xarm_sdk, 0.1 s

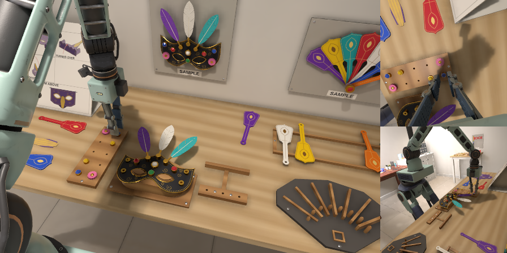R 527 105 52, -1 0 -100, 100 -2 -1, 23. Camera -31 -232 615, 73 14 -67, 21 -98 3
arm.set_servo_cartesian([527.2, 104.6, 52.2, -179.5, 0.2, 89.1])
arm.set_gripper_position(142)

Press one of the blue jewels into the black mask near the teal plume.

arm.set_servo_cartesian([527.1, 104.7, 51.1, -179.9, 0.1, 89.2])
